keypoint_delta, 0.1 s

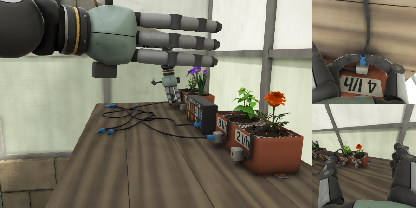R 33 -16 427, 86 7 50, 50 4 -87, 126, tips 0 -75 145, 23 74 147, 0 74 147, -23 74 147. L 82 255 1362, 11 99 -7, -12 9 99, 6, tips 0 11 128, 23 -103 129, 0 -13 130, -23 -103 129. Base. Camera 1099, 0 19 98, 100 0 0

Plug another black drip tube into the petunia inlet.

R500500500501501500501501500 L500501499500499495499500507t500479482i500500500m500535469r500500500
